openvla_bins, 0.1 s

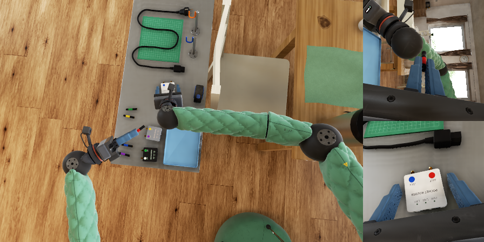R -59 -141 1037, -6 -61 79, 100 -9 1, 76. L -161 41 811, 87 -48 14, 21 9 -97, 7. Camera 1028, -1 -15 -99

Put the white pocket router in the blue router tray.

129 128 129 128 128 128 177 128 128 128 128 128 128 1
